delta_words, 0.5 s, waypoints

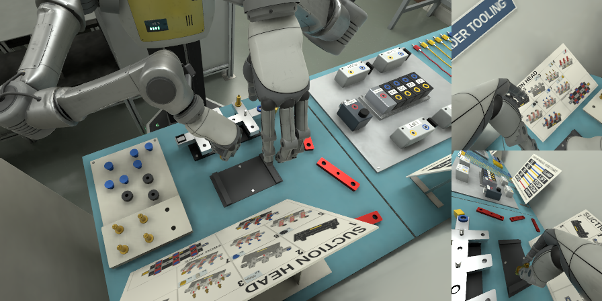R -7 529 314, 0 100 0, 94 0 -35, 0, tips 17 40 134, 17 62 135, 7 49 67, -11 47 60. L 55 316 238, 0 100 0, -25 0 97, 104, tips 9 10 133, 25 -112 135, 7 -113 135, -11 -113 131. Base. Camera 642, 0 86 51, 100 0 0

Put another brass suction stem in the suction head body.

R right 69 up 12 away 92 tipaway 0t501513496i502487495m500499500r500499500 L right 1 tipaway 0
